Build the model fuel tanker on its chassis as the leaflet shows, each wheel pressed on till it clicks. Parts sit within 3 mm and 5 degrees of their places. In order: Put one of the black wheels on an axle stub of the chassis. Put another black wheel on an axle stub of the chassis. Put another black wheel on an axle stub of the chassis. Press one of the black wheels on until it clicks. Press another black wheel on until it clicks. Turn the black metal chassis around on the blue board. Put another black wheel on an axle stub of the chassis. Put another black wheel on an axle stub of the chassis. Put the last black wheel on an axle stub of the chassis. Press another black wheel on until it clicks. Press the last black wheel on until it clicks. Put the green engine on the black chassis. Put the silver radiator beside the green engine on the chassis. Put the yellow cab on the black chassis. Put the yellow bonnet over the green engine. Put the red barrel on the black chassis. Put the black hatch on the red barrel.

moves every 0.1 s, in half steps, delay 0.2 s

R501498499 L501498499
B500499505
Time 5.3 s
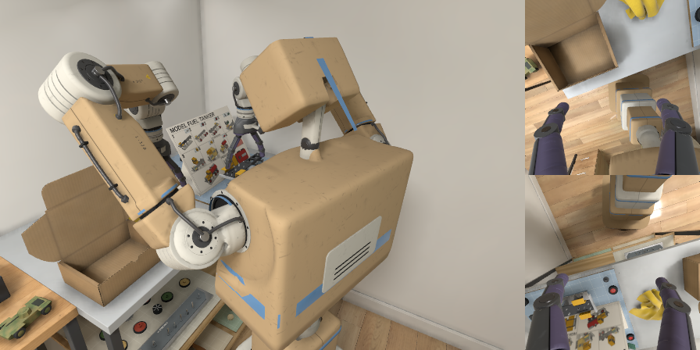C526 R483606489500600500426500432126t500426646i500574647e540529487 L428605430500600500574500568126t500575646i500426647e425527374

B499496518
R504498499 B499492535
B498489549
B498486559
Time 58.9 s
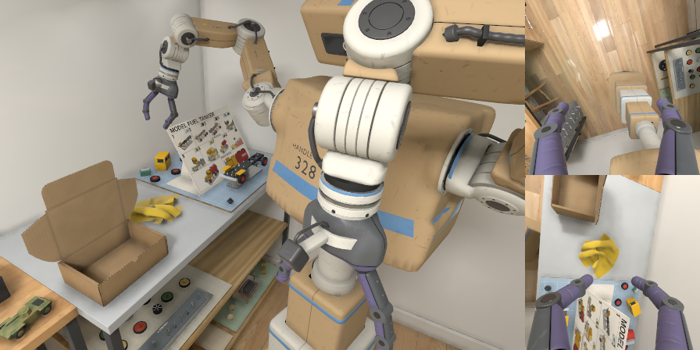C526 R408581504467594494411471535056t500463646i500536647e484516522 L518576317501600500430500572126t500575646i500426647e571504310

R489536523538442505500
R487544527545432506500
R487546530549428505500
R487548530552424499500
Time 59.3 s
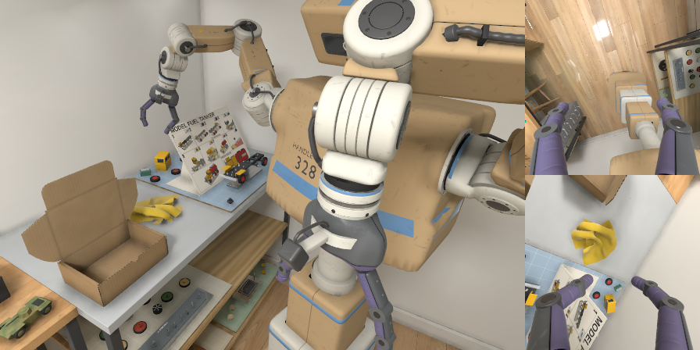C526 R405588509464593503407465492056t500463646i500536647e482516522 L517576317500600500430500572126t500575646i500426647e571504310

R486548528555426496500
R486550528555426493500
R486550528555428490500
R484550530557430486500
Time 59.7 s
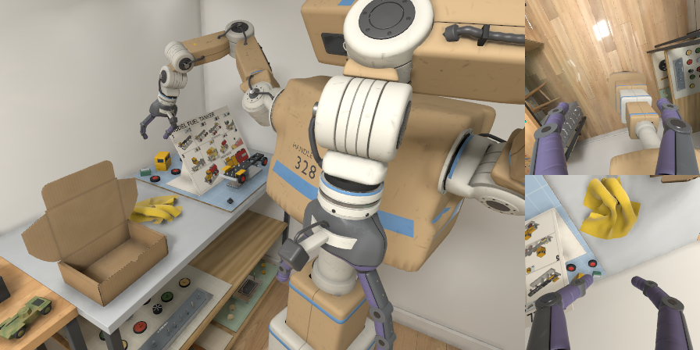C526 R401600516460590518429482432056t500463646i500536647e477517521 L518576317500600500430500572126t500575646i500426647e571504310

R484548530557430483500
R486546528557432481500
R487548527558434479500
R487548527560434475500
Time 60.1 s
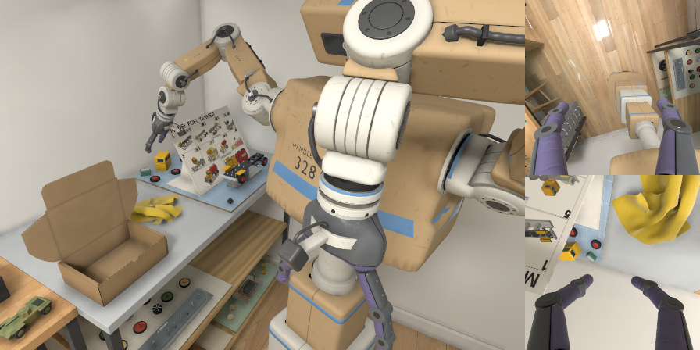C526 R397611523456584532475523406056t500463646i500536647e469519519 L517576317500600500430500572126t500575646i500426647e571504310

R487548524561436471500
R487548521561438468500
R486546517562440466500
R483544511561444465500
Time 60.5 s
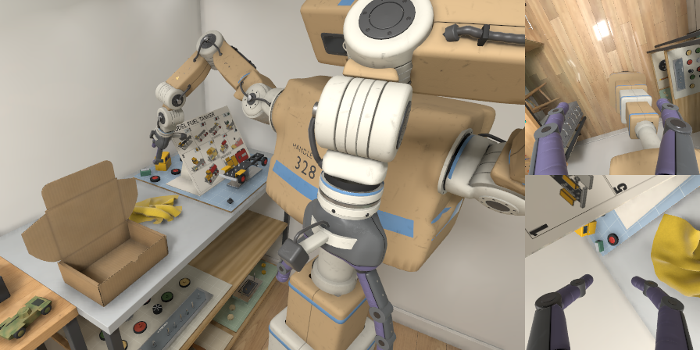C526 R393622529454576546529562427056t500463646i500536647e458525515 L518576317500600500430500572126t500575646i500426647e571504310

R482548510563444458500
R479550515563448455500
R477552520563450455500
R479554530561454454500
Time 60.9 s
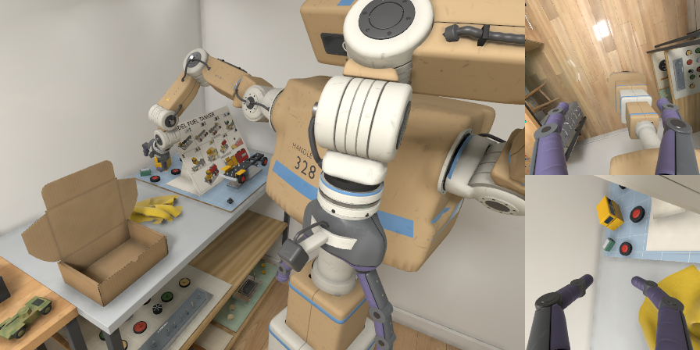C526 R388633532452566558570568480056t500463646i500536647e448538512 L518576317500600500430500572126t500575646i500426647e571504310

R481554538560456452500
R486552545557460452500
R491546548553466457500
R495536541541474465500
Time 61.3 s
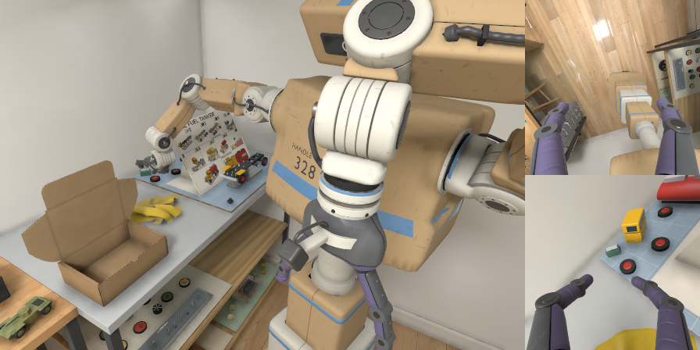C526 R383645540452554569588535533056t500463646i500536647e444557509 L518576317500600500430500572126t500575646i500426647e572504310

R500524531530480473500
R501510516517488486500
R504500504
R503496500500500500500
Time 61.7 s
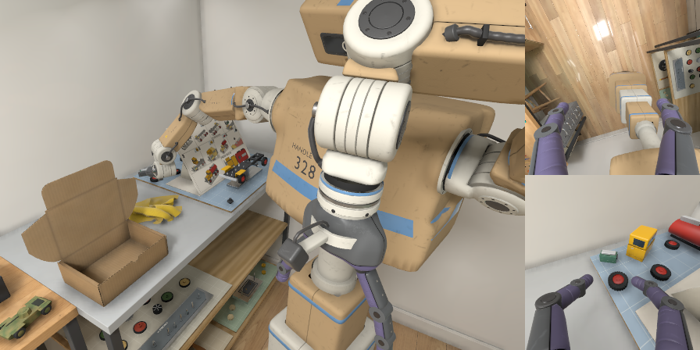C526 R382653548452546575584500554056t500463646i500536647e444569507 L518576317500600500430500572126t500575646i500426647e572504310

R503496500
hold
hold
hold
R506502511
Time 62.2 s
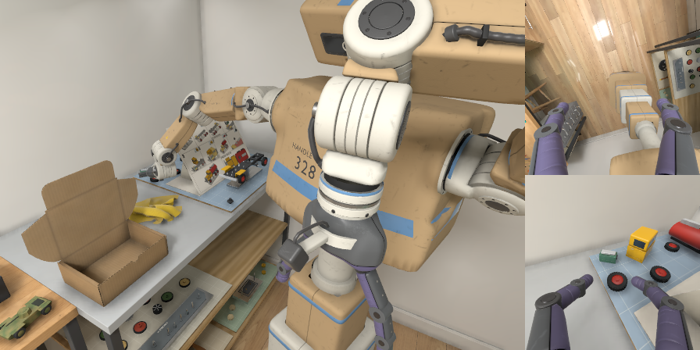C526 R382653548452545575584500554056t500463646i500536647e444570507 L518576317501600500430500572126t500575646i500426647e572504310

R508508523
R505522528499500501500
R498530530
R493534524
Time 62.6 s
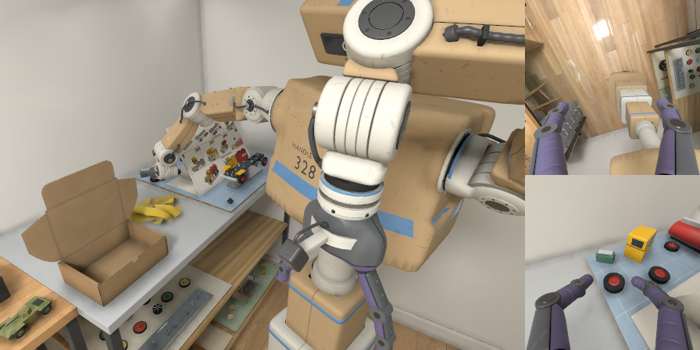C526 R382655551452545575584500554056t500463646i500536647e445571507 L518576317500600500430500572126t500575646i500426647e572504310

R491532517
R496522510
R500512506
R501504501
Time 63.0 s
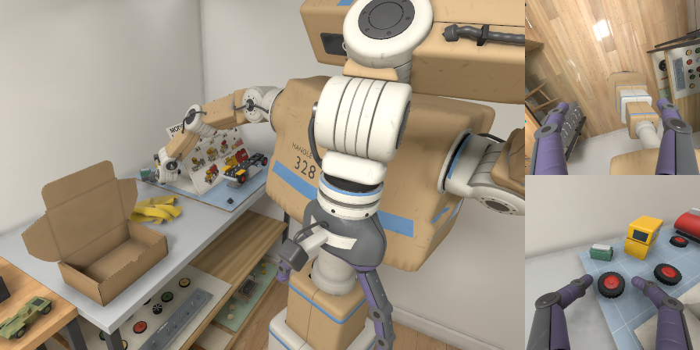C526 R380663556452546575584500554056t500463646i500536647e446579504 L517576317500600500430500572126t500575646i500426647e572504310

hold
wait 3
Rt500505500i500495500
hold
Rt500505500i500495500
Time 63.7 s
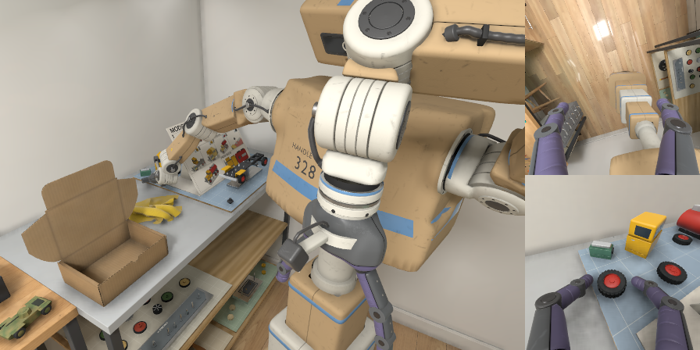C526 R380664557452546575584500554056t500463646i500536647e447582503 L518576317500600500430500572126t500575646i500426647e572504310

Rt500505500i500495500
Rt500505500i500495500
Rt500505500i500495500
Rt500501500i500499500
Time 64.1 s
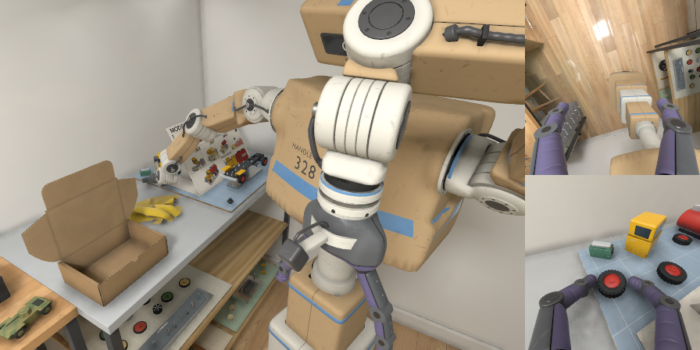C526 R380664557452546575584500554045t500469646i500531647e447582503 L518576317501600500430500572126t500575646i500426647e572504310

Rt500506498i500490497
Rt500512497i500480494
Rt500516495i500475491
Rt500516495i500476492
Rt500517495i500476492
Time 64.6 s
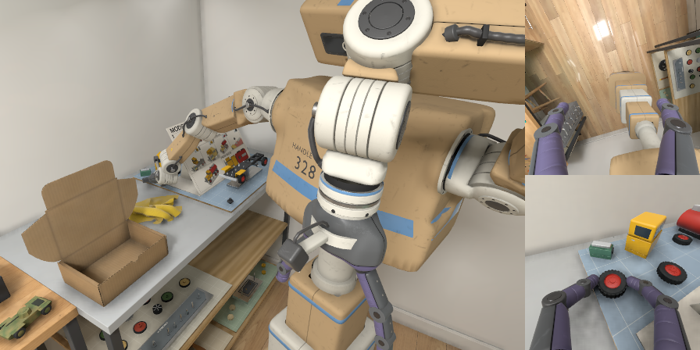C526 R380664557452546575584500554039t500472646i500528646e447582503 L518576317501600500430500572126t500575646i500426647e572504310

hold
hold
R504482501
R503466500
R501448499501500501500
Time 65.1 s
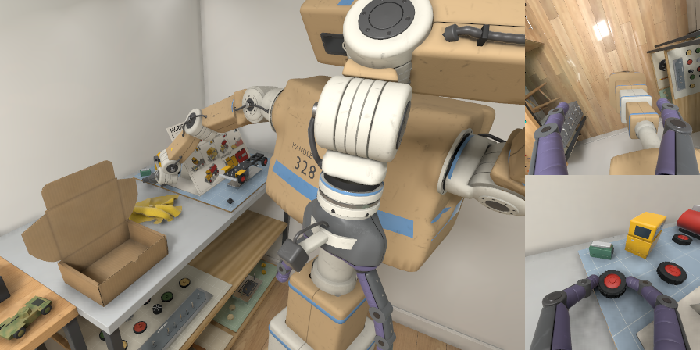C526 R380664557452545575584500554037t500473646i500527646e447582503 L518576317501600500430500572126t500575646i500426647e572504310

R500430497503500503500t500514496i500479494
R497412494504500504500t500516495i500477493
R494400491504502507500t500517495i500476492
R492388491506502509500
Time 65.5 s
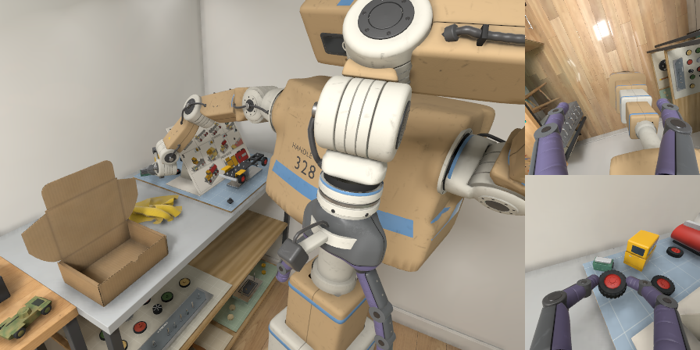C526 R379652556451544575584501554038t500473646i500527646e445572507 L518576317501600500430500572126t500575646i500426647e572504310

R489384491508500509500
R490378493510500510500
R494376494508502511500
R503374497507502510500
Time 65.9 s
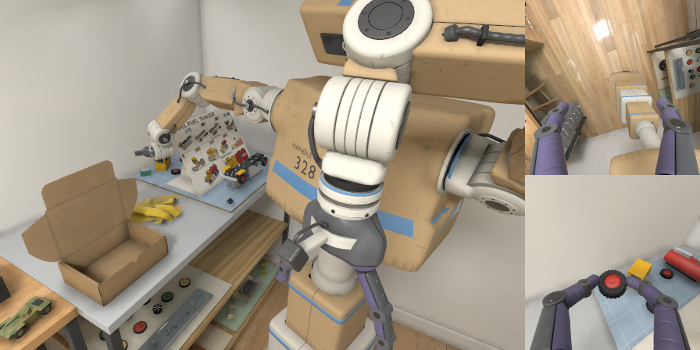C526 R377628554448537577584503555037t500473646i500527646e444555510 L518576317501600500430500572126t500575646i500426647e571504310

R510378504508502509500e523432509
R515388510508502509500
R520402514506500509500
R518424513504500507500
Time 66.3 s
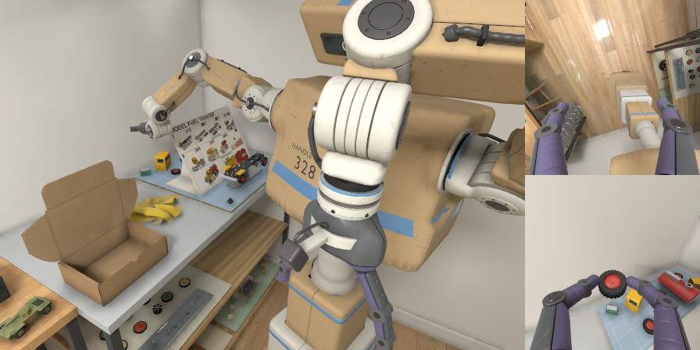C526 R377602554446529579584506555037t500473646i500527646e447538511 L518576317501600500430500572126t500575646i500426647e572504310

R513446510504502504500t500514496i500479494
R507472507t500509498i500486497
R506488503501500501500t500507499i500489498
R503494500501500501500t500507498
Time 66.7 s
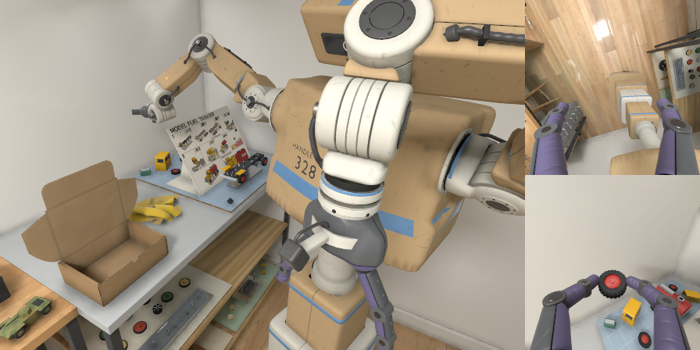C526 R380588557445524580583508555038t500473646i500527646e452527512 L518576317501600500430500572126t500575646i500426647e571504310

hold
Ri500488497
hold
hold
hold
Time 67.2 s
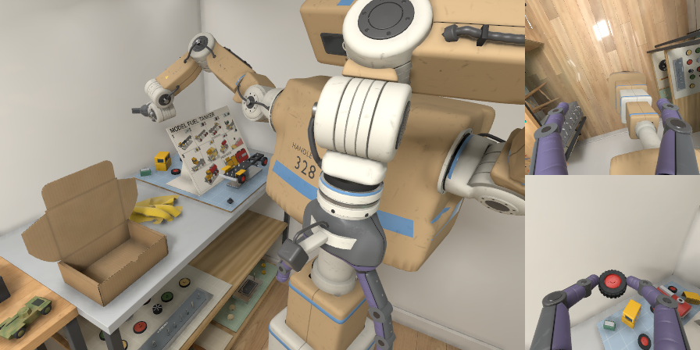C526 R380587557445523580583508555039t500472646i500528647e453526512 L518576317501600500430500572126t500575646i500426647e571504310

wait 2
B500500497
B499502486
B498504471
R506496500 B498505457
B498506446
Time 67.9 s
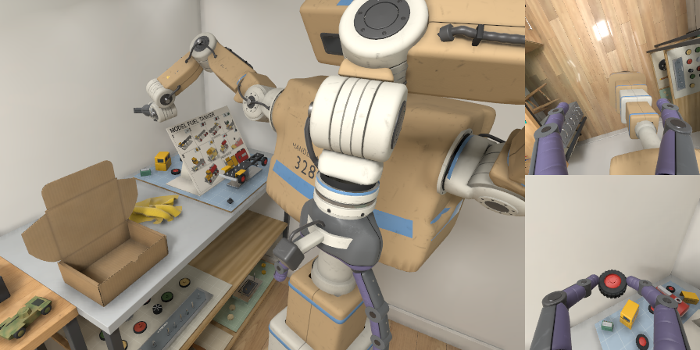C526 R383588560447523581584508553039t500472646i500528647e455526513 L516576317501600500432500573126t500575646i500426647e570504310

B497507436
B497507431
B497508430
B497508431
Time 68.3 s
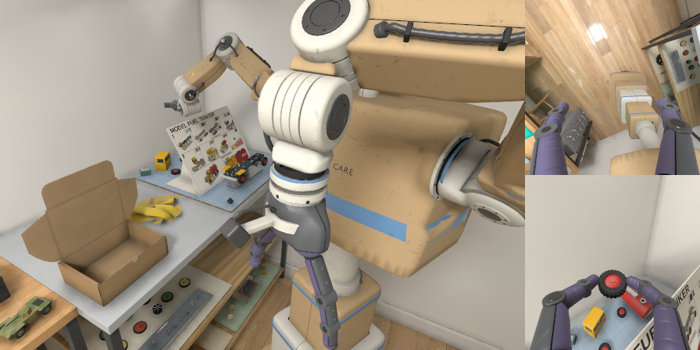C526 R411587583460523589592508539039t500472646i500528647e474526526 L504576323501600500444500583126t500575646i500426647e556504307

B497507438
B497506447
B498504460
B499503474
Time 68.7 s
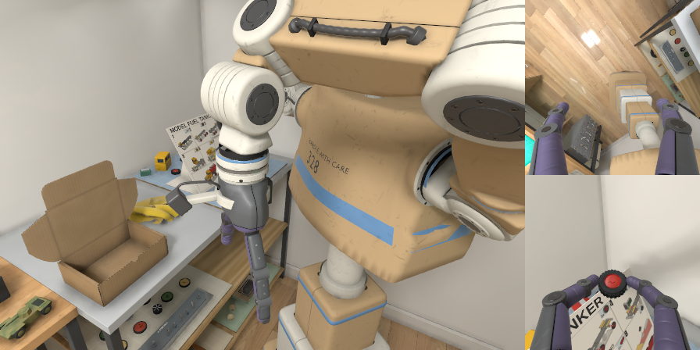C526 R452587607479523595598508520039t500472646i500528647e502526538 L489576332501600500462500593126t500575646i500426647e537504306

B499501489
hold
hold
hold
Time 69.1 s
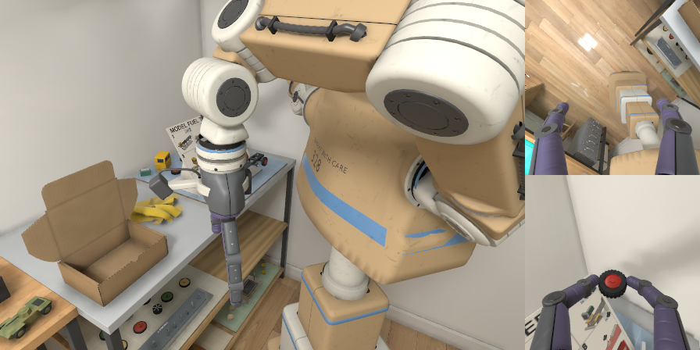C526 R470588614487523596599508511039t500472646i500528647e514526541 L484576337501600500470500595126t500575646i500426647e529504307

hold
R511510487496504513500 B500500500
R520528473488508530500
R528546459482512542500
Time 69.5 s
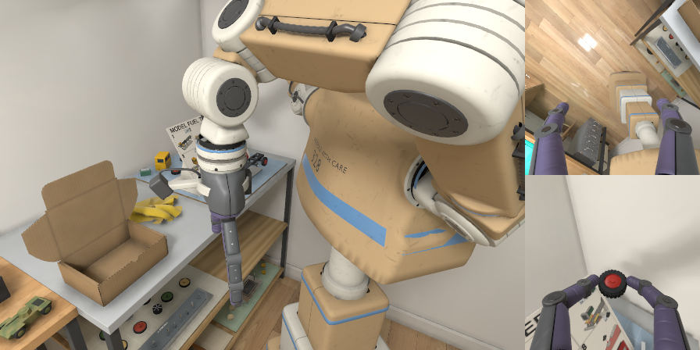C526 R470588614487523596599508511039t500472646i500528647e514526541 L484576337501600500470500595126t500575646i500426647e529504307

R536558449478518554500t500508498i500487496
R541568440472524564500t500509498i500485496
R544574437471528568500t500511497i500483495
R545578435470532570500t500513496i500481494
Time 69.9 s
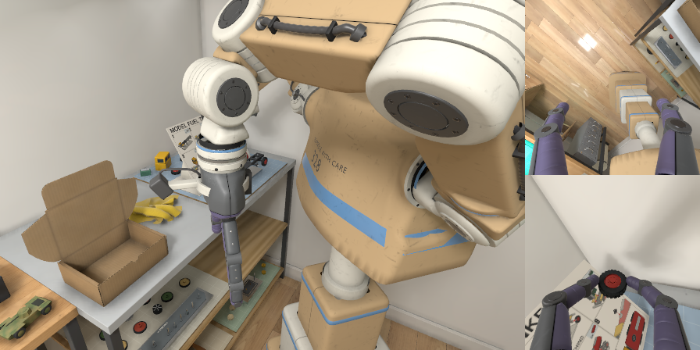C526 R476600604487533593590544497038t500472646i500528646e517529543 L484576337501600500470500595126t500575646i500426647e529504307

R544580437468534570500t500514496i500479493
R541580440470536566500t500516495i500476492
R543582441468540563500t500517495i500475492
R544580439468542563500
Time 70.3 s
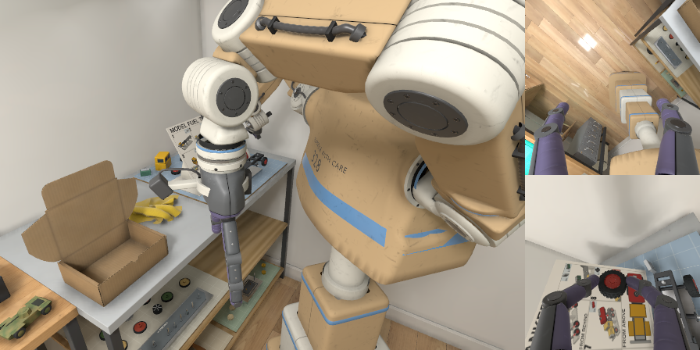C526 R485618590487548587552578465038t500473646i500527646e517535544 L484576337501600500470500595126t500575646i500426647e529504307

R544576437469544561500
R543570434470544558500
R541562436473540550500
R534546448479532537500
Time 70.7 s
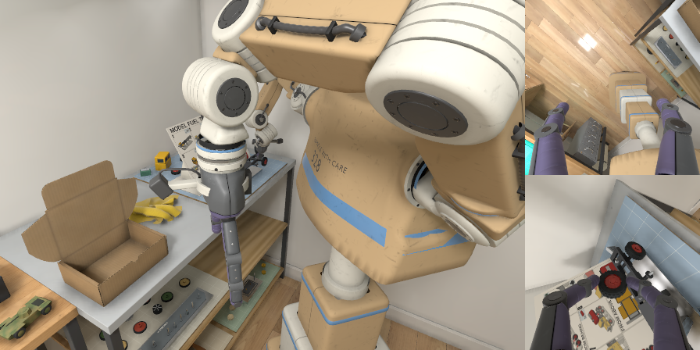C526 R493634579488559580505581441037t500473646i500527646e514542545 L484576337501600500470500595126t500575646i500426647e529504307

R525530462485524527500
R513514479491514514500
hold
Rt500511497i500482495
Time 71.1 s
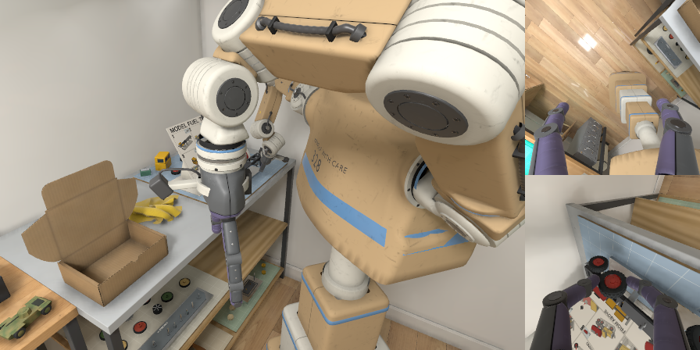C526 R500646567487568572465565433037t500473646i500527646e512549545 L484576337501600500470500595126t500575646i500426647e529504308

Rt500507498i500489497
R503496499
hold
hold
hold
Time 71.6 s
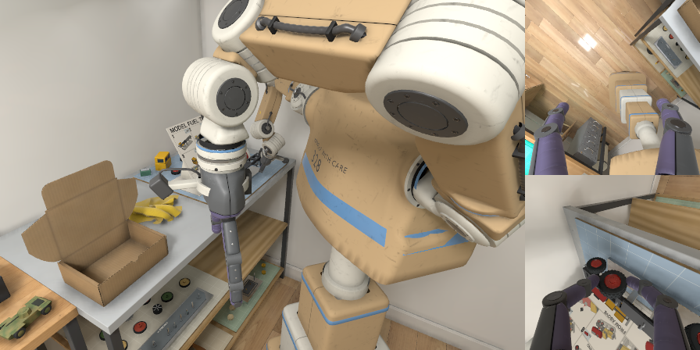C526 R500646566487568572464564433038t500473646i500528646e512549545 L484576337501600500470500595126t500575646i500426647e529504308

hold
R504498499
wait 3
R501504504499500502500
R499510510501500503500
R499516516503498503500t500508498i500487497
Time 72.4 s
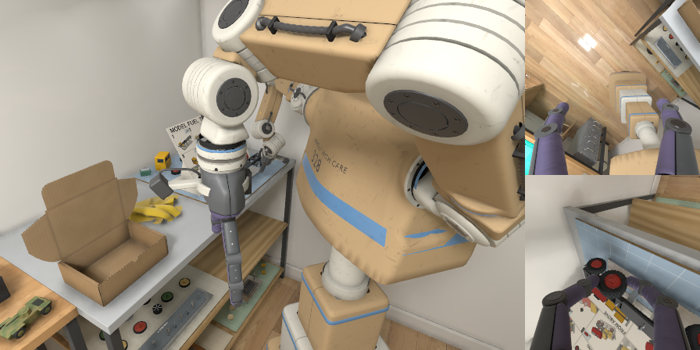C526 R500646567488568572464564433038t500473646i500528646e512549545 L484576337501600500470500595126t500575646i500426647e529504308

R498522518501496504500t500507498i500488497
R496518518501498504500t500508498i500487497
R496510511t500510498i500484496
R501504504499498502500t500508498i500487497
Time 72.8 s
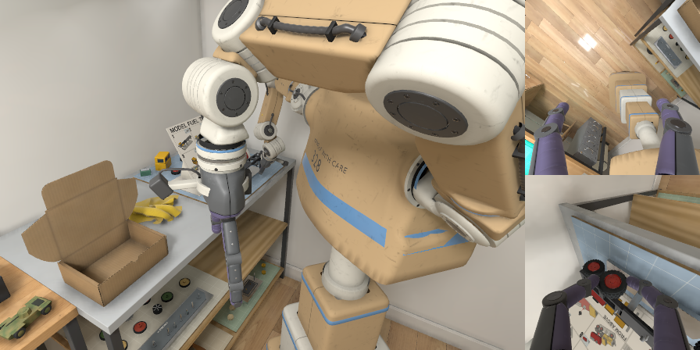C526 R500651570485567573463564433038t500473646i500528646e512549545 L484576338501600500470500595126t500575646i500426647e529504308

Rt500507498i500488497
R503496499
hold
hold
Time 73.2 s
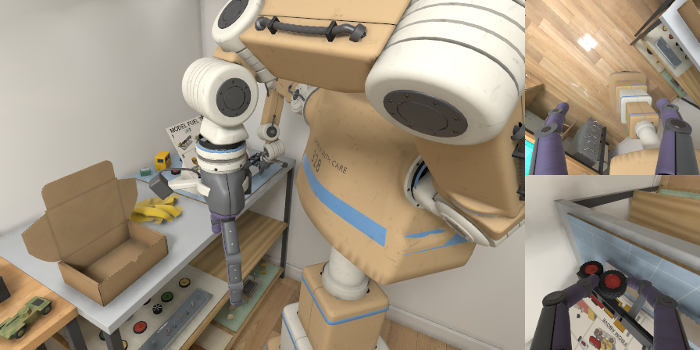C526 R499653572484567573463564433038t500472646i500528646e512549545 L484576337501600500470500595126t500575646i500426647e529504307

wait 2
R501496498
R499496497502500501500
R496498499
R495498503
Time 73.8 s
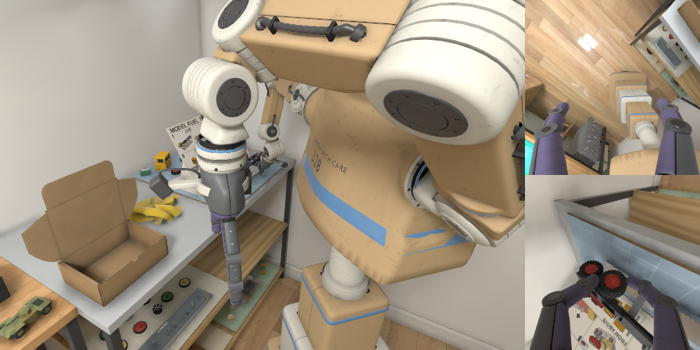C526 R499653572484567573463564433039t500472646i500528646e512549545 L484576337501600500470500595126t500575646i500426647e529504308

R494496504
R492496504
R493498502
R493498502
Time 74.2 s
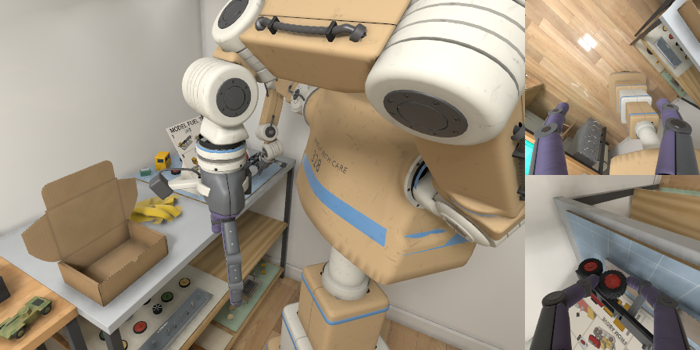C526 R497653573484566573463564433039t500472646i500528646e511550545 L484576337501600500470500595126t500575646i500426647e529504308

R497496501
hold
hold
hold
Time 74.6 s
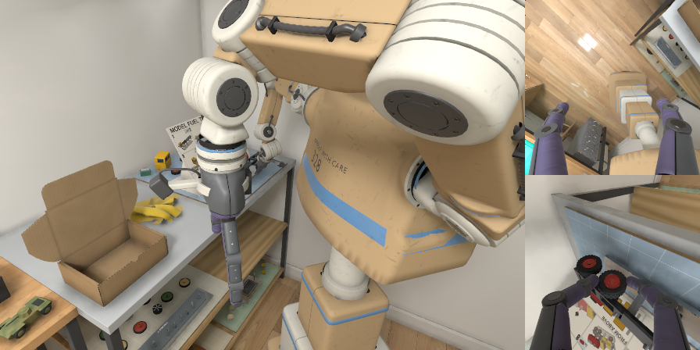C526 R496653573484566573463564433039t500472646i500527646e511550545 L484576337501600500470500595126t500575646i500426647e529504308

hold
Rt500504499i500494499
Rt500499500i500499500
Rt500498500i500502500
Rt500496500i500504500
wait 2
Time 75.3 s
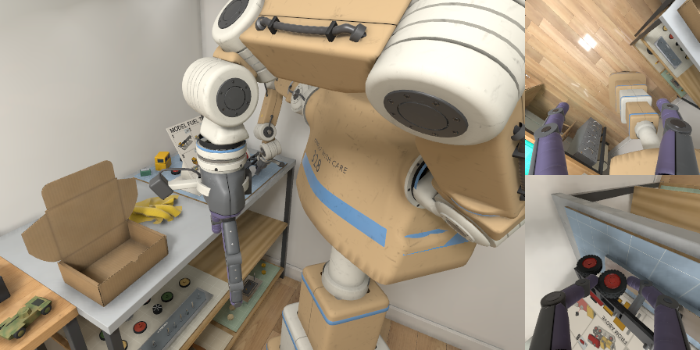C526 R495653573484566573463564433042t500470646i500529647e511550545 L484576337501600500470500595126t500575646i500426647e529504308

hold
Ri500501500
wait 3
R503496497
R508490490
R511480479
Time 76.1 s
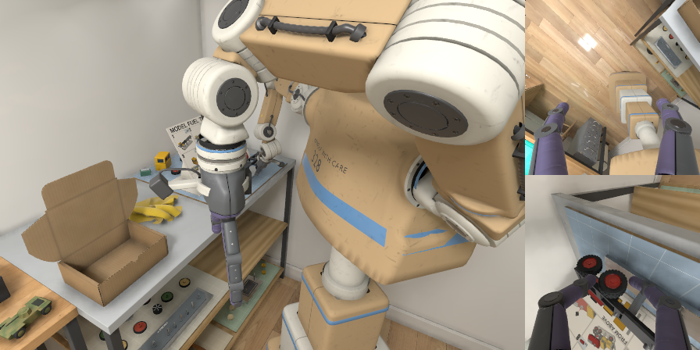C526 R496653573484566573463564433048t500468646i500532647e511550545 L484576337501600500470500595126t500575646i500426647e529504308

R516476472
R515478473
R511484480
R505492491
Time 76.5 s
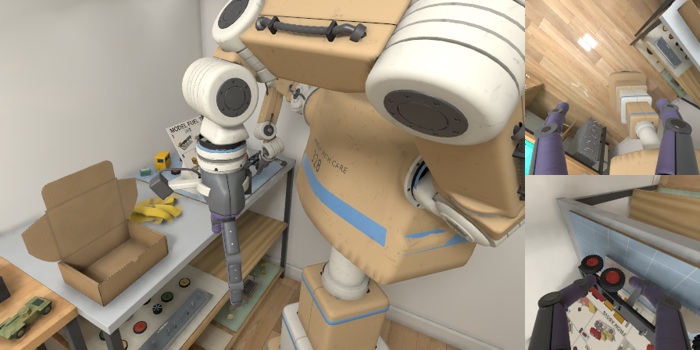C526 R498649569483567573463564433048t500468646i500532647e512549545 L484576337501600500470500595126t500575646i500426647e529504308

hold
hold
hold
hold
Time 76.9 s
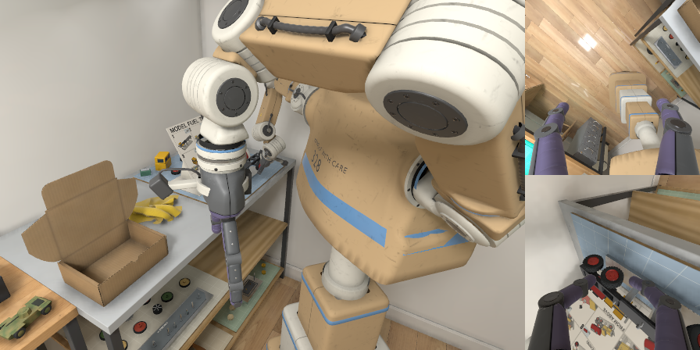C526 R498648567483566573463564433048t500468646i500532647e511550545 L484576338501600500470500595126t500575646i500426647e529504308

R509498505493510508500t500488500i500512500
R513496511484520516500t500476500i500524500
R514484515475530523500t500475501i500528500e546428503
R514470515467540529500t500482500e558414498
R506458519459548533500t500490500i500510499
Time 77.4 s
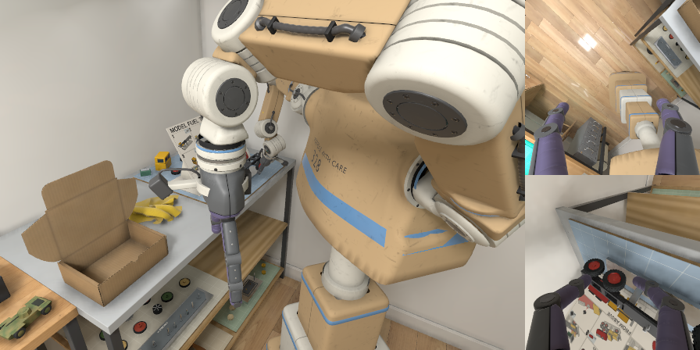C526 R500648569485569571454558433070t500456646i500543647e513545545 L484576337501600500470500595126t500575646i500426647e529504308

R497452527457554534500
R486456535458558530500
R475468544459562528500
R474484546459564522500
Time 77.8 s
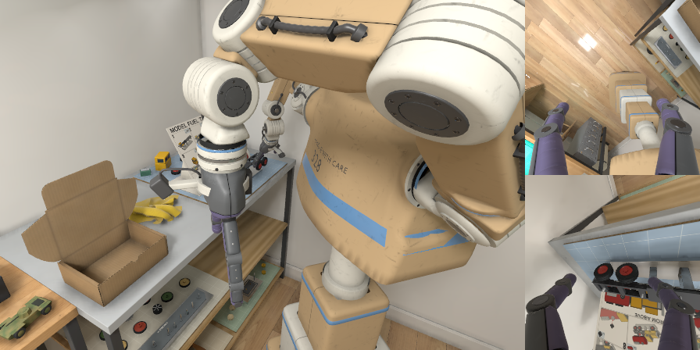C526 R501641573489583554422527444109t500437646i500562647e526528544 L484576337501600500470500595126t500575646i500426647e529504308

R478496546460566518500
R483502539462566513500
R490504535463568509500
R494500530466564506500
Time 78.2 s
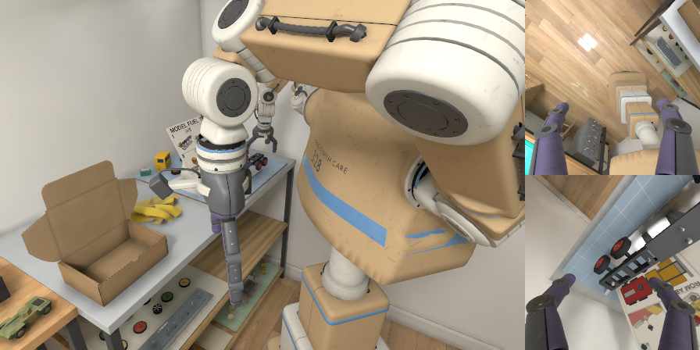C526 R495638582494595531401499484110t500436646i500563647e529527543 L484576338501600500470500595126t500575646i500426647e529504308

R497496528472558503500
R499492523479546499500
R499492515485532499500
R500494506492518499500
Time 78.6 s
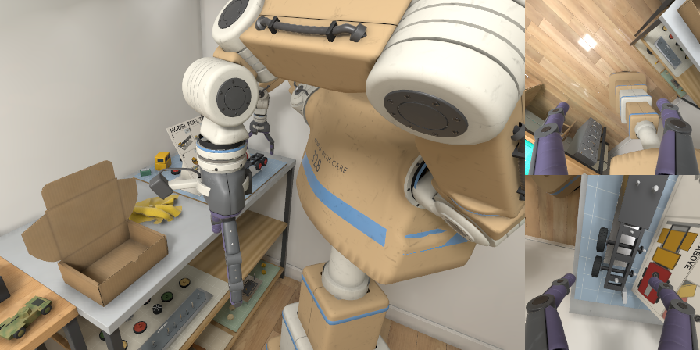C526 R493639588498600510404496528110t500436646i500563647e522537546 L484576338501600500470500595126t500575646i500426647e529504307

hold
hold
hold
hold
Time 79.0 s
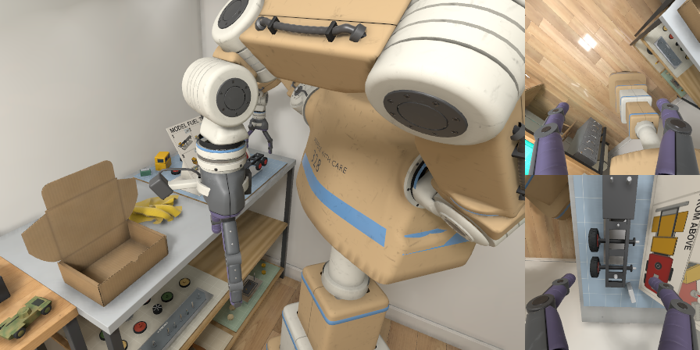C526 R493638591500600500412500548110t500436646i500563647e518541546 L484576337501600500470500595126t500575646i500426647e529504307

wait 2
R503506499
R501516498
R498524499
R498530499499498502500
